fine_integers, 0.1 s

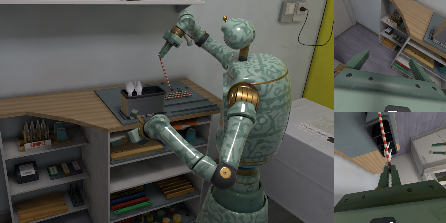R 479 -151 332, 50 31 -81, -53 84 -1, 8. L 534 299 93, 71 -41 -57, -49 -87 1, 110. Base. Camera 228 1472 782, 11 -90 -42, -99 -15 7
47850,-15128,33185,-7066,24237,2186,772,53439,29861,9259,24986,-6536,13114,11000,0,0,0

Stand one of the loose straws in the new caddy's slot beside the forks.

49912,-12991,34168,-6567,22714,2736,864,53452,29845,9254,24985,-6535,13109,11000,2,5,2
